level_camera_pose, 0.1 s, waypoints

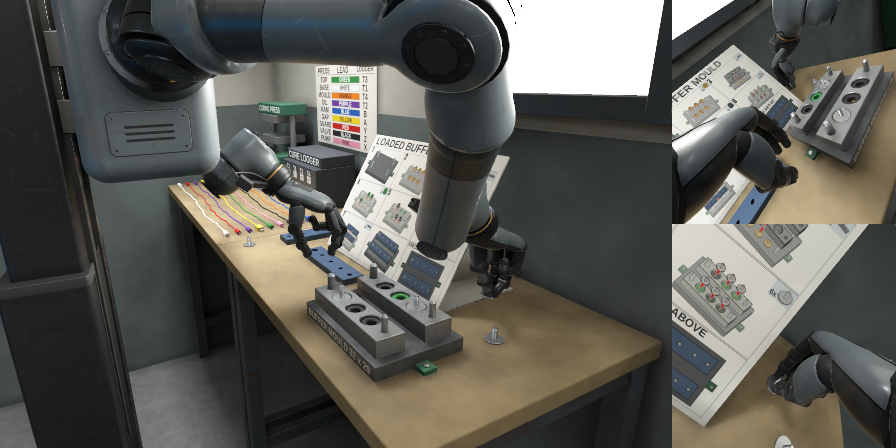R 256 350 729, 6 100 7, 84 -9 53, 0, tips 16 38 123, 24 56 125, 6 50 123, -13 40 59. L -40 310 825, 11 99 -5, -99 11 2, 29, tips 17 -24 123, 26 -69 125, 6 -69 124, -13 -40 67. Base. Camera 409, -1 30 95, 100 3 0
R564587432506600507584491553000t500500500i500500500m500500500r500500500 L490578456511599495401511502029t500500500i500500500m500500500r500500500 B500500500

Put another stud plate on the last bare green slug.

R544583428505600508580492559000t503508498i499492497m500499500r500501498 L482583476511599497401511491029
